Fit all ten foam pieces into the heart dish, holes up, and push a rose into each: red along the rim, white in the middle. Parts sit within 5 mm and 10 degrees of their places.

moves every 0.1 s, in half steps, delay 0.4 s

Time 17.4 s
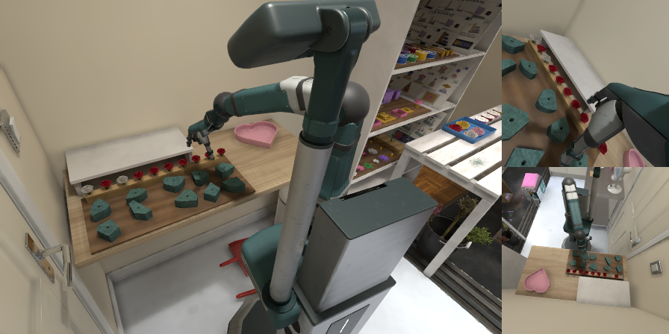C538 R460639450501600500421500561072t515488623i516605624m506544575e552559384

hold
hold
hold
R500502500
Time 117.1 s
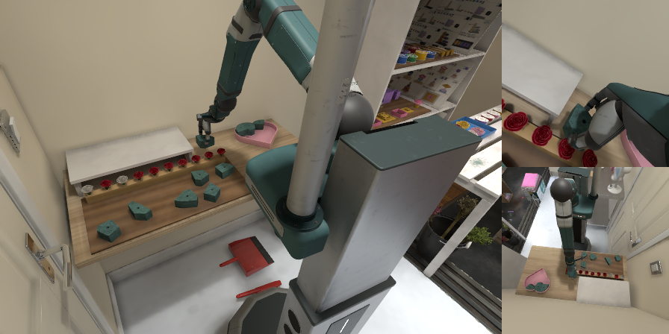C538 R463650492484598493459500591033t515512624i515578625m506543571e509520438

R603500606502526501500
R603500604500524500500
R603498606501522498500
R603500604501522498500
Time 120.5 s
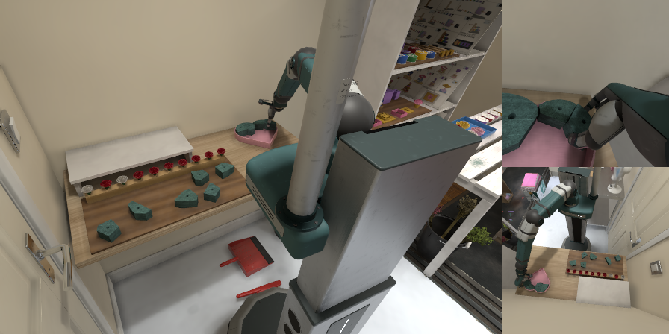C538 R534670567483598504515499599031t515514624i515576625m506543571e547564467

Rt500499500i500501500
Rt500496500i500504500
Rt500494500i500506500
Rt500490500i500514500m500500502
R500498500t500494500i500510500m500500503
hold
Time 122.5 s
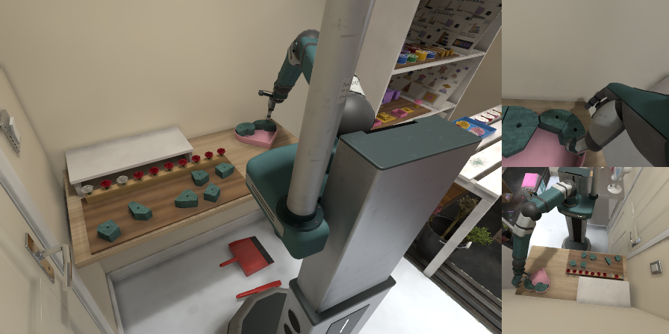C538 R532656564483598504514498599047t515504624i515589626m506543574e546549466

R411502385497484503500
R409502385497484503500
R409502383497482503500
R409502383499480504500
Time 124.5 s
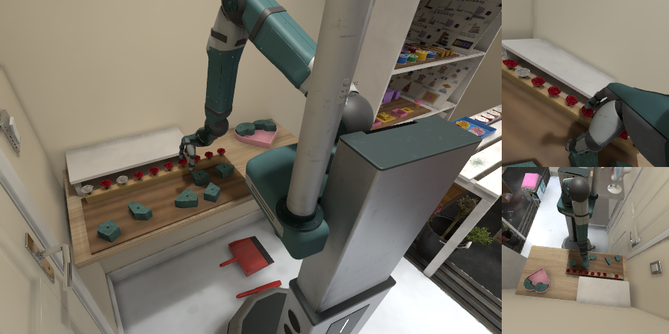C538 R443654448475595483443500582047t515504624i515589626m506543574e493520421

R410500381497476503500
R410500381497478503500
R414504382495478503500
R421512393497480503500
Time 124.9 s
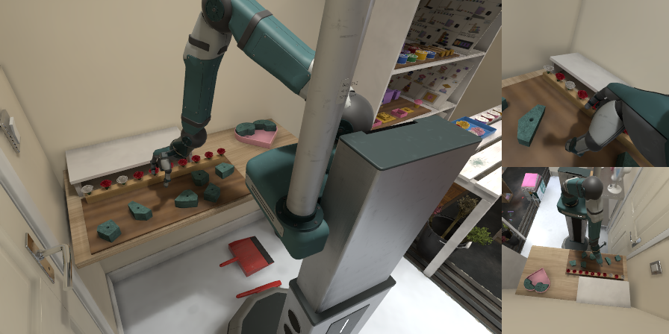C538 R427654427477595478430500571047t515504624i515589626m506543574e487521411

R431524407497484501500
R450528434497488501500
R469526459499492502500
R486516479
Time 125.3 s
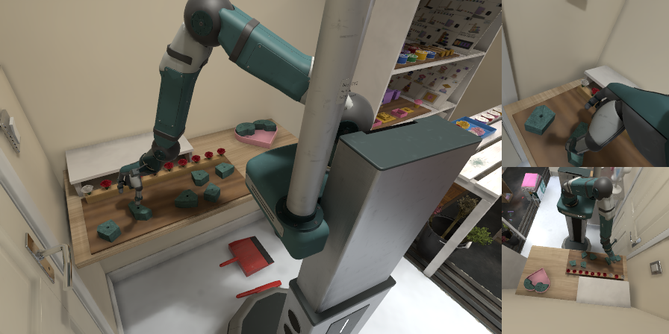C538 R410654404480594472419500559047t515504624i515589626m506543574e480525397

hold
hold
hold
R500514500498502499500
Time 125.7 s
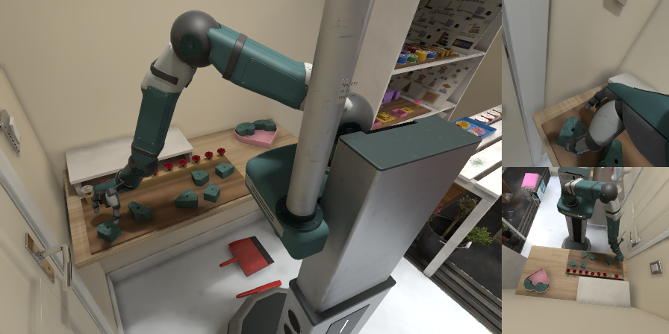C538 R399659390482594470414500551047t515504624i515589626m506543574e475533390

R501530498
R503540499497502501500
R503538499
R502534501
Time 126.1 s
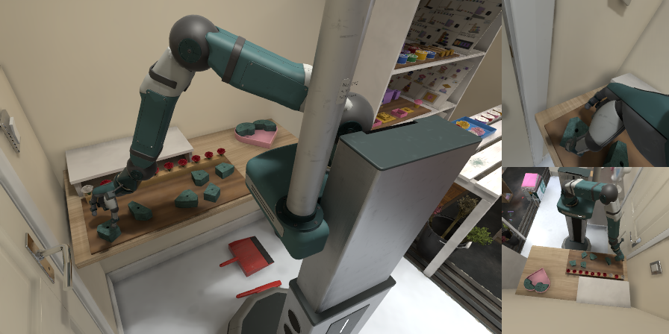C538 R398660389482593469414500551047t515504624i515589626m506543574e475535389

R500528500
R500516500
hold
hold
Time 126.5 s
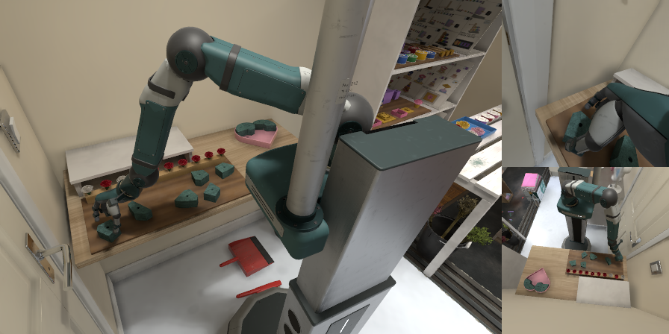C538 R398668388481593468415500552047t515504624i515589626m506543574e472541390

hold
hold
Rt500506500i500495500
Rt500512500i500489500
Rt500512500i500489500
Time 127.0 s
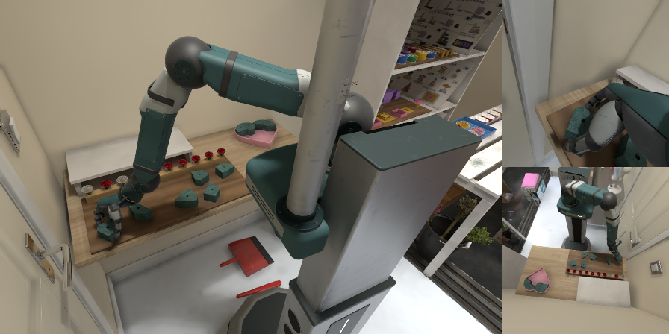C538 R398671388481593468415500552047t515504624i515589626m506543574e472543390

Rt500511500i500489500
Rt500499500i500498500
Rt501500500i501498500m500500498
hold
R502502501495506503500t500503500i500498500m500500497
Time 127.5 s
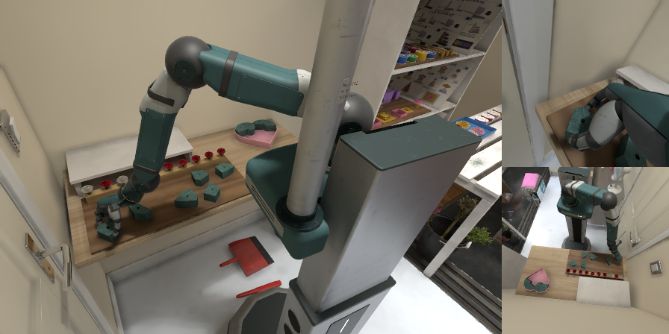C538 R398671388481593468415500552034t515513624i515580626m506543574e472543390

R502504501489512507500
R503504503483520514500t499504500i500497500
R505504504477526518500t500503500
R507506504472528521500
R506506502474526523500
R504504501479518519500
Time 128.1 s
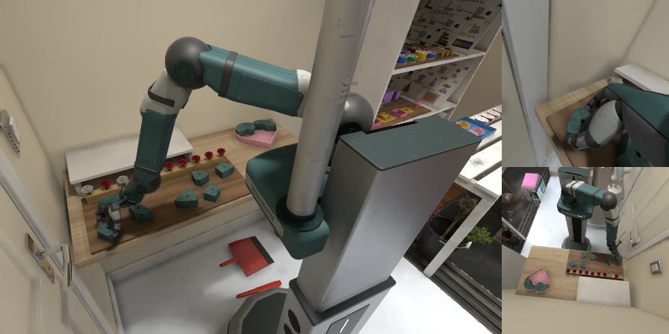C538 R398671388476591465418500557034t515512625i515580626m506543571e471544390

R504502501488512513500
R501500503493506508500
hold
hold
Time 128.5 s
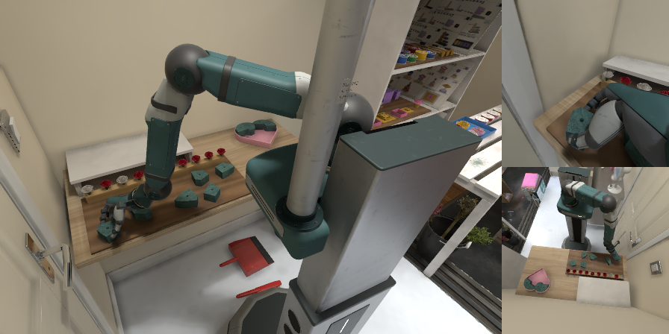C538 R398671388458580457428500570034t515512625i515579626m506543571e471548390

hold
Rt500502500i500498500
Rt500499500i500501500
R500500500t500498500i500503500
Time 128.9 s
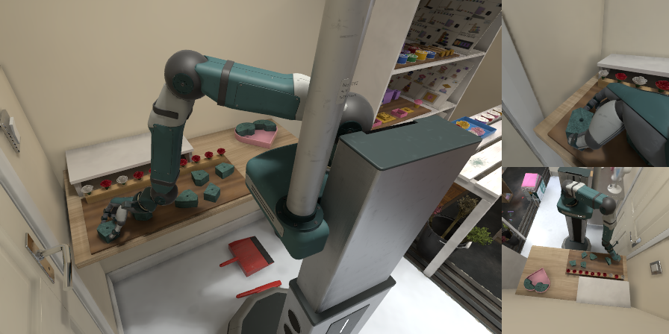C538 R399671388451574455432500573034t515513625i515579626m506543571e470550391

Rt500495500i500505500
Rt500492500i500509500m500500501
Rt500494500m500500502
Rm500500503
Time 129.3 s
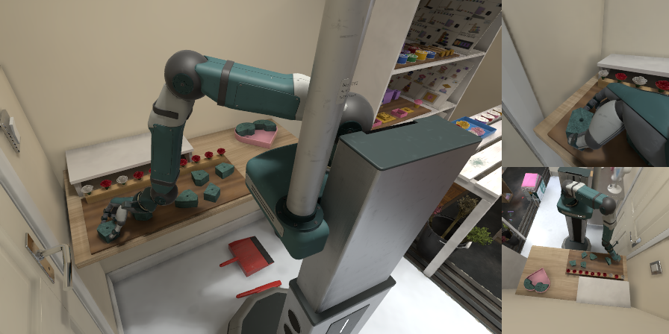C538 R399671388451574455432500573034t515512625i515580626m506543571e470550391

hold
hold
hold
R500490500
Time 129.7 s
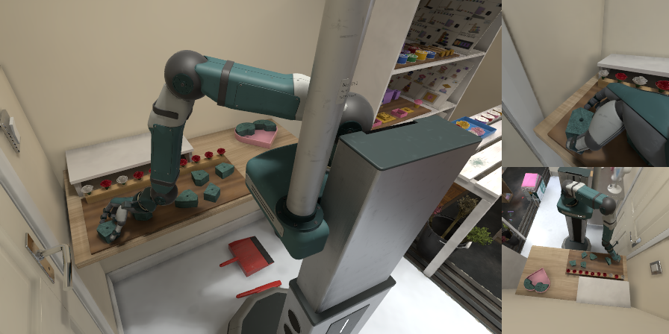C538 R398671388451574455432500573045t515506625i515588626m506543572e470550391

R500474500
R500466500506496494500
R498472499515488486500
R494482498524476476500
R493490496534466471500
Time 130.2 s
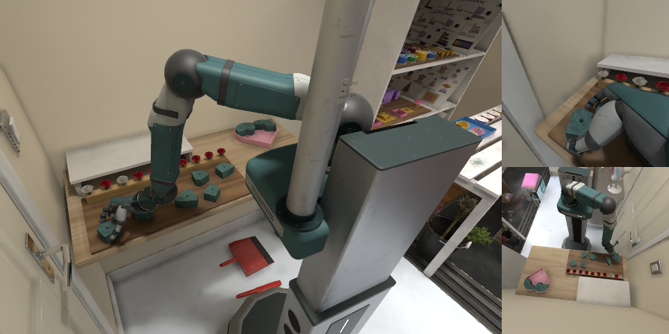C538 R398670388451574455432500573046t515505625i515589626m506543574e470549391

R491494495539458470500
R494496494542452474500
R494496494543448478500
R495496494541446484500
